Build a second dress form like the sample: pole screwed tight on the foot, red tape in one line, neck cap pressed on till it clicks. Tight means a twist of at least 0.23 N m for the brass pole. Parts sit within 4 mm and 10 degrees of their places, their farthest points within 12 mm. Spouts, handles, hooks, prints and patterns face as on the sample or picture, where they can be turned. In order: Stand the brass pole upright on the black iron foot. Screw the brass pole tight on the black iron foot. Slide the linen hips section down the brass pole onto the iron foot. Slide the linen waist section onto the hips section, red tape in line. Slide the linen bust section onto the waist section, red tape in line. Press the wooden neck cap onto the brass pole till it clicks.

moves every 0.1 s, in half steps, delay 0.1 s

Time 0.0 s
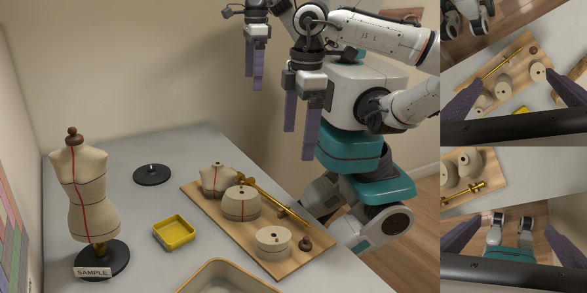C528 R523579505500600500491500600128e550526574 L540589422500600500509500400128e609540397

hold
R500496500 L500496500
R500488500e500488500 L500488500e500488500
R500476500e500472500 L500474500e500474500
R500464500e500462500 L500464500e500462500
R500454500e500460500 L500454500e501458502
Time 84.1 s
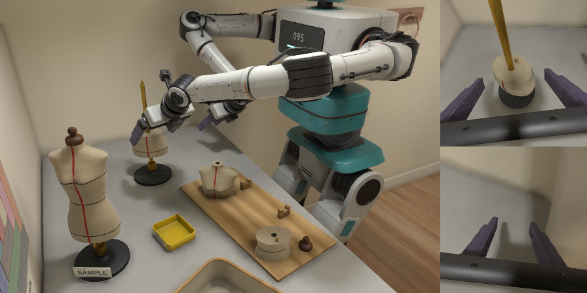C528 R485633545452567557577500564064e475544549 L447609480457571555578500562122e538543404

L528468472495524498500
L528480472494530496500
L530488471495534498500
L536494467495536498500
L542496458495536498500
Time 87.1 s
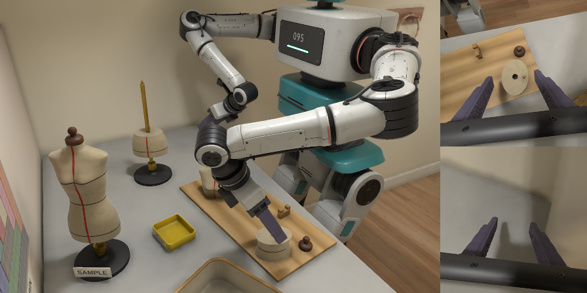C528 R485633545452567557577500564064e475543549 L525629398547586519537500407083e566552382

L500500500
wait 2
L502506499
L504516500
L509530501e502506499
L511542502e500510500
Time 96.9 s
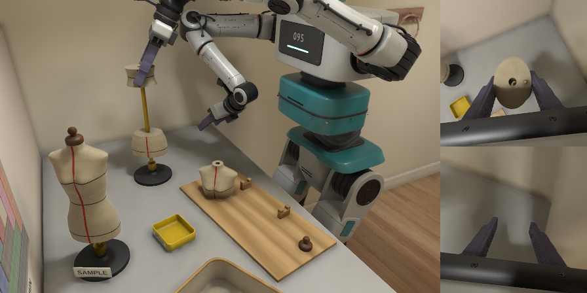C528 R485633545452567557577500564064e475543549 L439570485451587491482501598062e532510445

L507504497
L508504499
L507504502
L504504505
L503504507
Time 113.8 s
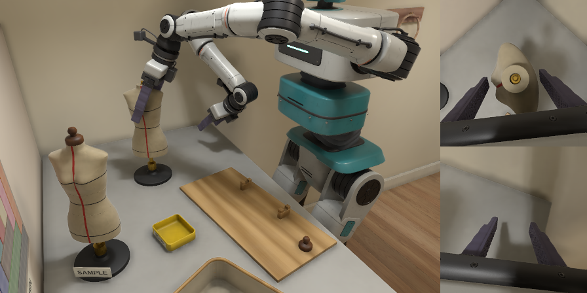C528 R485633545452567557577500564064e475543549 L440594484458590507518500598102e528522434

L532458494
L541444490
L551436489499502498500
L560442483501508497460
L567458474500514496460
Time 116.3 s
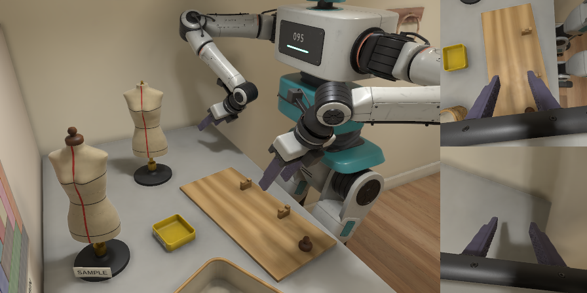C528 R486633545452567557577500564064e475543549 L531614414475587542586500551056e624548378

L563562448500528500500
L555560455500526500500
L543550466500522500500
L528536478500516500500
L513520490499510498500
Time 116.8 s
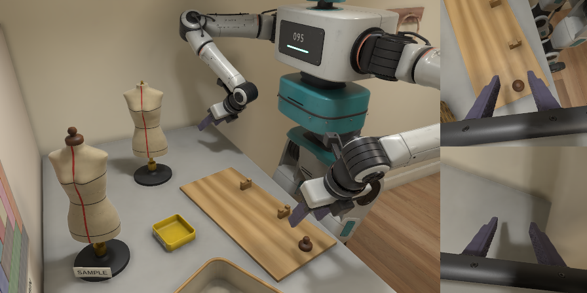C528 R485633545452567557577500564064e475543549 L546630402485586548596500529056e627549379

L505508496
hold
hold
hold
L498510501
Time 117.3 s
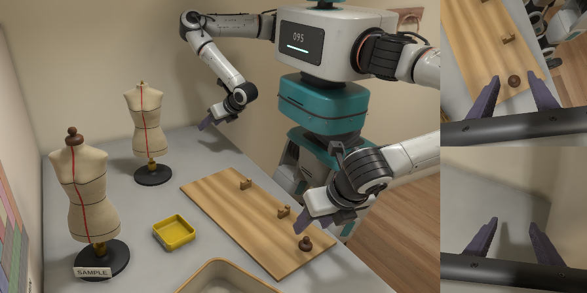C528 R485633545452567557577500564064e475543549 L547632401487587548596499527056e626549379

L497522503
L498538505
L497550508
L497550508
L497540508
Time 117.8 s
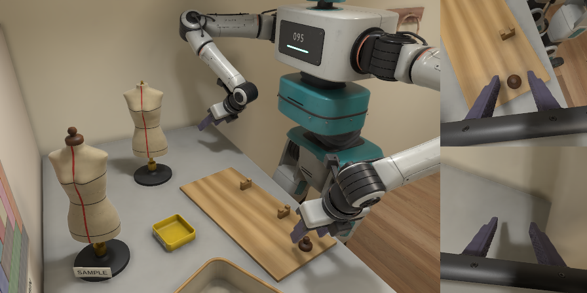C528 R485633545452567557577500564064e475543549 L546642403487587549596499526056e622550378

L498526505
L501514502
hold
hold
hold
L498500501501500502460
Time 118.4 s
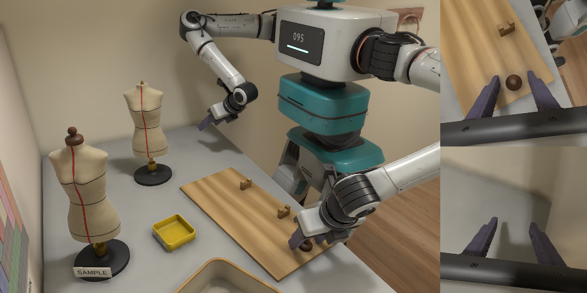C528 R485633545452567557577500564064e475543549 L546646404487587548596499527056e620550377

L500500500501500502460
L500500500500500500460
L500500500
L500500500500500500460
L500500500500500500490
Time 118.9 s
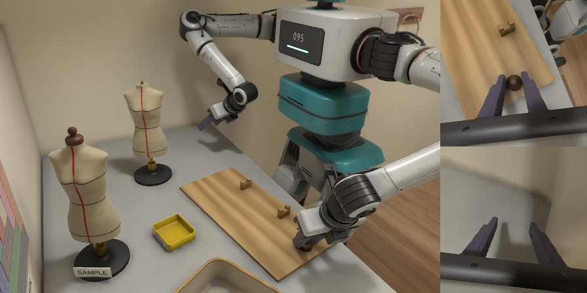C528 R485633545452567557577500564064e475543549 L546646404487586548596500527032e620550377

L500498500500500500490
L500490500500500500490
L499478503500498500500
L493466505
L480454514500496500500
L465444526500494500500
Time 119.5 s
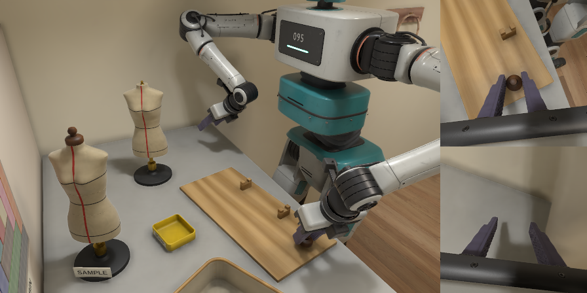C528 R485633545452567557577500564064e475543549 L545640404486587548596500528032e622550378

L452438536502490499500
L438438545502488499500
Re501500502 L432438552502488499500e455482490
L431440555502486499500e448476492
L431440555500486500500
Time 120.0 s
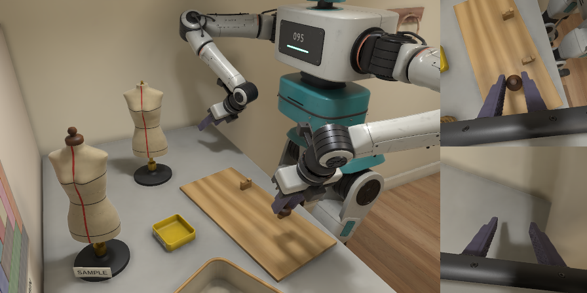C528 R485633545452567557577500564064e475544549 L530623416482586547593499537032e613546375

L429442555501486502500
L430444557501486502500
L431444559500486500500
L431444559500486500500
L431446559500486500500e425462510
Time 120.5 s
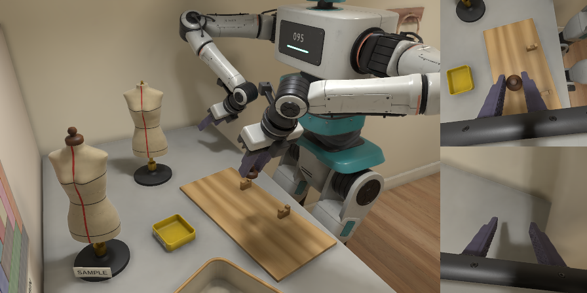C528 R485633545452567557577500564064e475544549 L511607432476587544587499549032e594538375

L431448559501486502500e426454518
L429448560501484502500e427458522
L429448560500484500500e422460530
L428448558498484501500
L429450560499484503500
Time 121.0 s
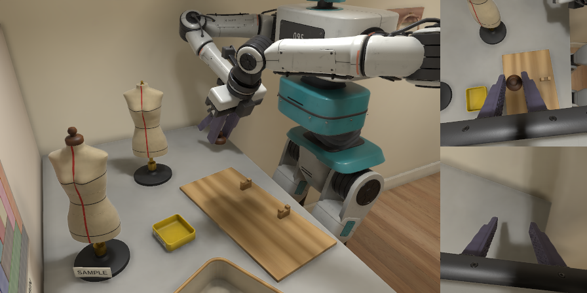C528 R485633545452567557577500564064e475544549 L491593448471587539579499561032e572526383

L429450560501484502500
L428452558501484502500
L426452559501484502500
L426452559501484502500e438462567
L426452557501482502500
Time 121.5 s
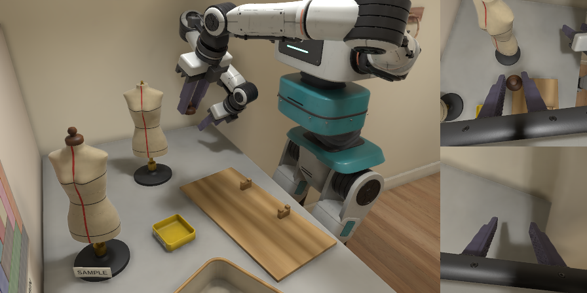C528 R485633545452567557577500564064e475544549 L471580465465587534569499572032e553516398

L429456553501482502500
L435460549501484502500
L448468537501486502500
L464478525501490502500
L479488512
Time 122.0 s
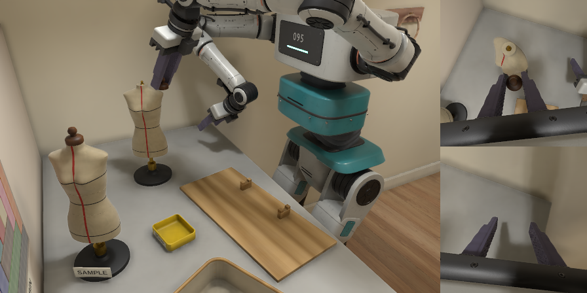C528 R485633545452567557577500564064e475544549 L454569477460587529558499582032e542512414

hold
hold
hold
hold
L495492504
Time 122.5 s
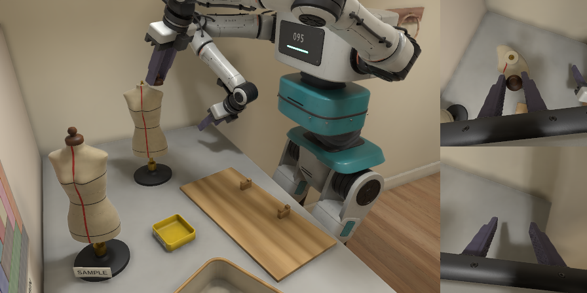C528 R485633545452567557577500564064e475544550 L452568478459587529557499582032e541512415

L488484509
L476480520
L463480525
L458492529
L460502529501498502500
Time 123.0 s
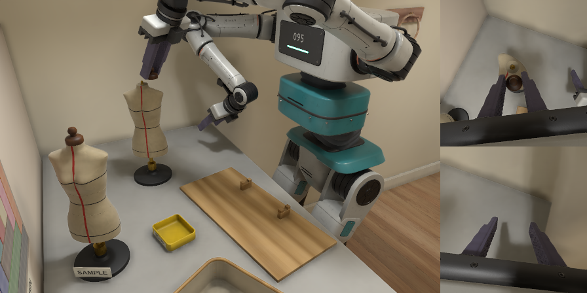C528 R485633545452567557577500564064e475544550 L446564483460587529557499582032e536513425

L470510522
L482514514
L491518505
L496518501
L499516498
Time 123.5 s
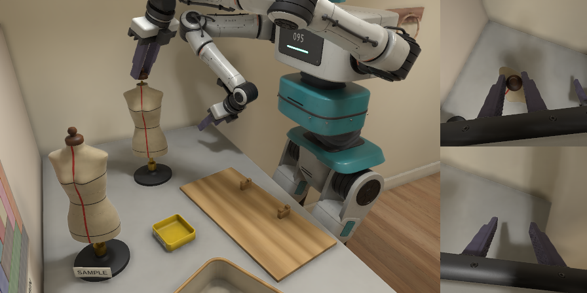C528 R485633545452567557577500564064e475544549 L440567487459586529556499583032e533515429

L499514498
L500510500
L500506500
hold
hold
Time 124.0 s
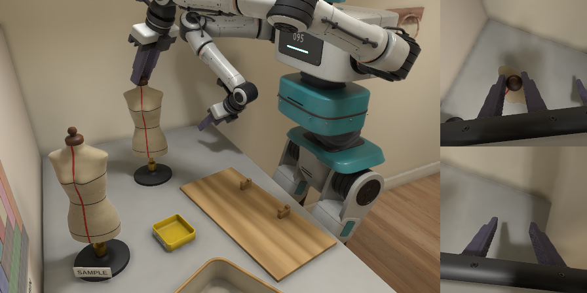C528 R485633545452567557577500564064e475544550 L440570487459586529556499583032e532517429

L502504499
L502506499
L502512499
L500516500
L502520499
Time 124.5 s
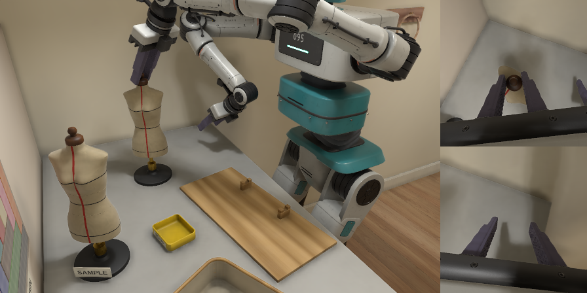C528 R486633545452567557577500564064e475544550 L440570487458586529556500583032e532517428

L502522499
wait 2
L502518499
L502514499
L500508500499500498500
L500502500
L500498500500500500500
L500494500
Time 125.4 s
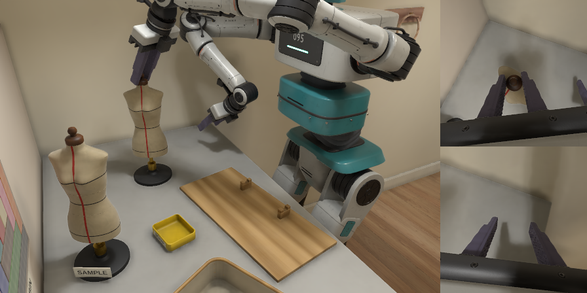C528 R485633545452567557577500564064e475544550 L440571487458586529556500583032e532517428

hold
hold
L500500500
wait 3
L502500499500500500526
hold
L500500500
hold
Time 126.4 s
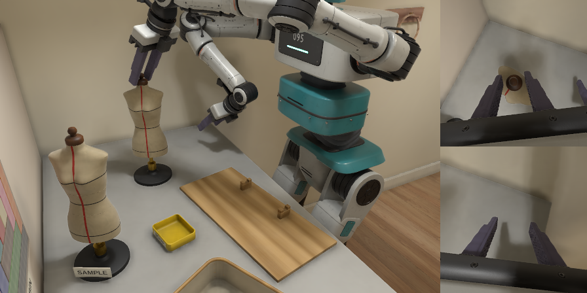C528 R485633545452567557577500564064e475544550 L440570487457586529556500583058e533517428

hold
hold
L502496499
L504484499
L505468496
L509452495
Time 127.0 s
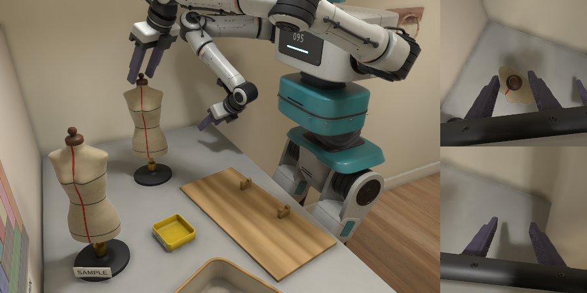C528 R485633545452567557577500564064e475544550 L441567487457586529556500583058e533515428

L515442490
L527440481
L543450473
L561468463499500498500
L571488455
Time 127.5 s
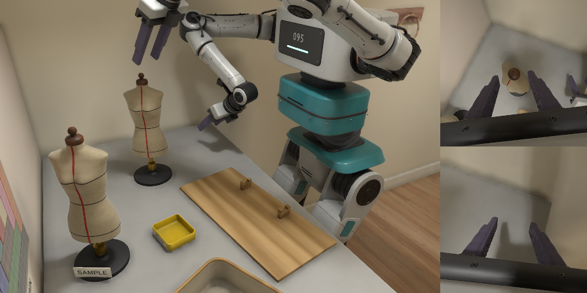C528 R485633545452567557577500564064e475544550 L450553481457586529556500583058e541508420

L570500454
L559506460499500498500
L540506471
L523504482
hold
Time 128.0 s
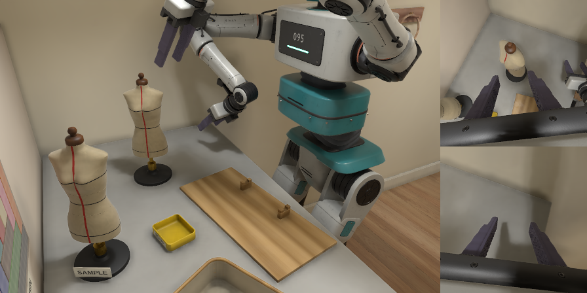C528 R485633545452567557577500564064e475544550 L464554471458586528556500583058e552506407

L502502499499500498500
hold
hold
hold
hold
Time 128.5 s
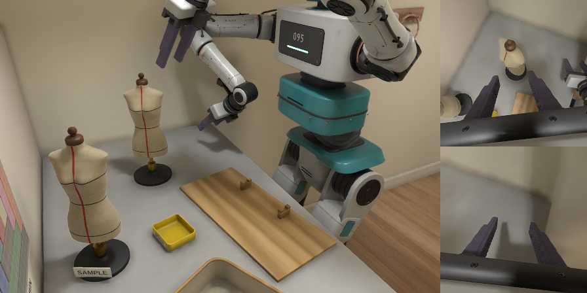C528 R485633545452567557577500564064e475544550 L464554471458586528556500583058e552506407

hold
hold
hold
hold
hold
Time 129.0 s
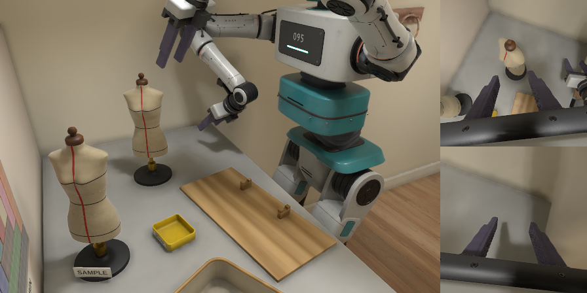C528 R485633545452567557577500564064e475544550 L464554471458586528556500583058e552506407

done
